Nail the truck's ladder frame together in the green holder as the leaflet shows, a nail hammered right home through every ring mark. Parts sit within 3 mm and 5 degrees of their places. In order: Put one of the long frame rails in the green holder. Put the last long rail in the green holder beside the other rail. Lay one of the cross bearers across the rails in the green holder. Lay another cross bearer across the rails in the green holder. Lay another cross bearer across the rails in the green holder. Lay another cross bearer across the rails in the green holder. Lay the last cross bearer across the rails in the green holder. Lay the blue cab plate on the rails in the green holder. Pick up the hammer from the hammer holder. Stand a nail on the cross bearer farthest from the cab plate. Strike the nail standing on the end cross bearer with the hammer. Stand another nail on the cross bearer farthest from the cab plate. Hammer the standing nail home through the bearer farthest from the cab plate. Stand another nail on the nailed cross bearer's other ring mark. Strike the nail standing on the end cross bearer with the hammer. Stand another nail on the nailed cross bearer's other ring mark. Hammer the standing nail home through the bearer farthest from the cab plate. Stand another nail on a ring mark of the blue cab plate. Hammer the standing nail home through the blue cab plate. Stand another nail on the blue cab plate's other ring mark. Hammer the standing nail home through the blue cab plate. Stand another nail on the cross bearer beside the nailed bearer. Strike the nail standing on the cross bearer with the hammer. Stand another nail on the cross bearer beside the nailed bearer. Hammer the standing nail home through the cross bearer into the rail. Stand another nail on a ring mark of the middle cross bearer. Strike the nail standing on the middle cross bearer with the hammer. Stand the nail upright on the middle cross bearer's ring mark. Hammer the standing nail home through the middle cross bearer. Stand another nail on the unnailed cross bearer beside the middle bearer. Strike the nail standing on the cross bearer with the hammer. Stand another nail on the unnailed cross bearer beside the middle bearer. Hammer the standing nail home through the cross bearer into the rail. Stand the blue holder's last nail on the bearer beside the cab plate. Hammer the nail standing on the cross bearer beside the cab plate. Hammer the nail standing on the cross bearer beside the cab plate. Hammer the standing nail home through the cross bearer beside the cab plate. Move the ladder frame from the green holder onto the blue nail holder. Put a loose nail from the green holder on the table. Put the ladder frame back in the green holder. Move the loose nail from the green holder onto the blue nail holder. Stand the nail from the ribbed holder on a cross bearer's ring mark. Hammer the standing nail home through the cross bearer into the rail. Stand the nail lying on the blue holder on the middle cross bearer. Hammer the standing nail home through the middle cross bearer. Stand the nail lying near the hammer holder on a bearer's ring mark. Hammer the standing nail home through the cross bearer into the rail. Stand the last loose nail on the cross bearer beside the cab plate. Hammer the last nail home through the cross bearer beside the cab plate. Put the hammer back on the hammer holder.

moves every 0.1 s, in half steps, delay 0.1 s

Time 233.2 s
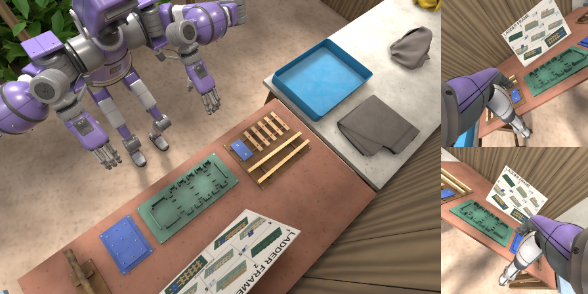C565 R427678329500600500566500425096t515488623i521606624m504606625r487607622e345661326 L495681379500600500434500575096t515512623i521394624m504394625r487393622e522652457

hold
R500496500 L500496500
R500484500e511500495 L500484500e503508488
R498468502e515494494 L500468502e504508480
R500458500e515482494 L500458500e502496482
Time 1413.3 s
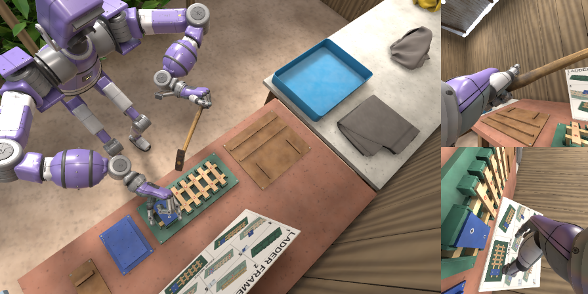C565 R471714283519552417598484513064t516493624i515601625m506543572r490540566e366670312 L506722381560562450431572507000t564403578i522463561m505459552r488459547e491684467

R479498490524526479500i500503499 L497556512519502496500e499520490
R481498488526528481500 L490328481448498516500e501444550
R483498492526528481500 L491198455409498522500e498406552
R481500492524526481500 L487210452407500520500t499501502e496418522
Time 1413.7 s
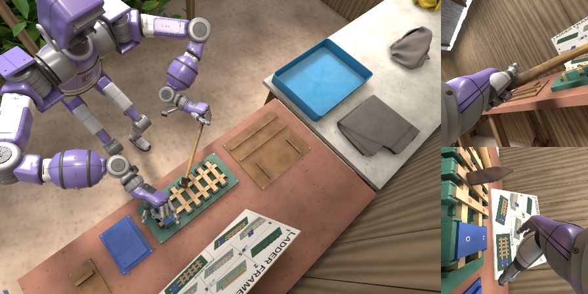C565 R467715281512565425595470489072t515488623i515606623m506543574r490540566e364672311 L506720381560561447430571503000t564403578i522464562m505459552r488459548e491679470

R479498490524528479500 L495434491479500504500e499482508
R481500490524528479500 L507694531566500485500t501502501e504550484
R485502490524526481500 L516824552611500476500e505588454
R481500490524526481500 L511792549601502477500t502502502e499588434
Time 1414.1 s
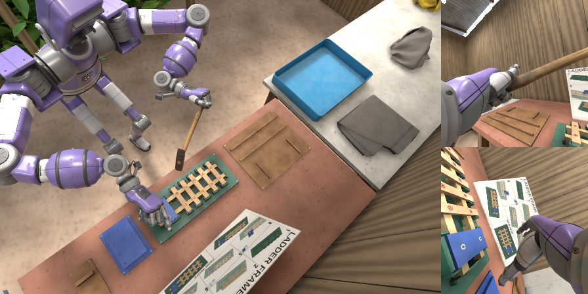C565 R462715279509576436584460464072t515488623i515606623m506543574r490540566e363674311 L506722381560562450431572506000t563403578i522463561m505459552r488459548e491684467

R477498489526528479500 L498562516521502496500e499518490
R479500488526526479500 L492328481448500516500e500440552
R481500490524526481500 L491202453411498522500e497408546
R479498490524526481500 L485206450405500520500t499501502e496420522
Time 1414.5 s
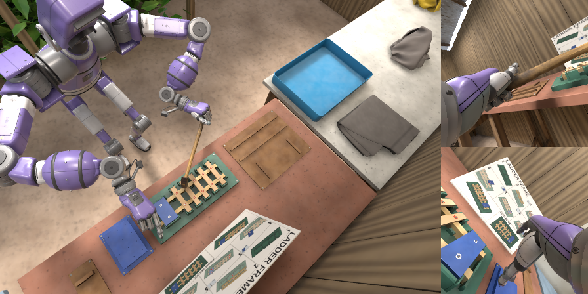C565 R458715277510586450568458440072t515488623i515606623m506543574r490540566e360675310 L507720381559561447430571503000t564403579i522464562m505459552r488459548e491679470

R477500489524528481500 L493432493479500504500e499484510
R479500490524528479500 L508690533566500485500t501501501e503550488
R481504490526526481500 L518828554613500476500e503592452
R479502490526526481500 L511790549601502477500e499588432
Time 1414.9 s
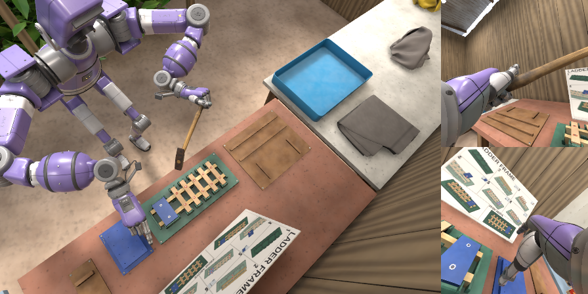C565 R453715276515592465547462421072t515488623i515606623m506543574r490540566e358676310 L506722381560563450431572507000t564403578i522463562m505459552r488459548e491685467

R477500489524528479500 L496554514519500496500e499518488
R477502489524528481500 L488326479448500514500e501442550
R477502487524526481500 L490198449409500520500e499402548
R475502489524526481500 L487206450405502518500t499502502e495416524
